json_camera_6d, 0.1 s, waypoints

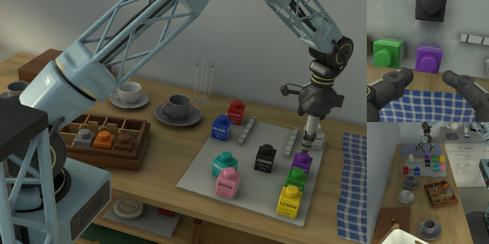R 352 47 1320, -8 85 52, 29 -48 83, 42, tips 0 -34 176, 30 125 157, 0 32 178, -30 125 157. Base. Camera 849, 7 -85 -53
{"arm": {"position": [0.352, 0.047, 1.320], "rotation": [-0.953, -0.217, 0.210, 0.292, -0.483, 0.825], "gripper": 0.042, "thumb": [0.000, -0.034, 0.176], "index": [0.030, 0.125, 0.157], "middle": [0.000, 0.032, 0.178], "ring": [-0.030, 0.125, 0.157]}, "base": [0.000, 0.000, 0.000]}

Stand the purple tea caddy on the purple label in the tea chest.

{"arm": {"position": [0.354, 0.054, 1.324], "rotation": [-0.952, -0.215, 0.218, 0.298, -0.483, 0.823], "gripper": 0.043, "thumb": [0.000, -0.034, 0.176], "index": [0.030, 0.124, 0.157], "middle": [0.000, 0.033, 0.178], "ring": [-0.030, 0.124, 0.157]}, "base": [0.000, 0.000, 0.000]}
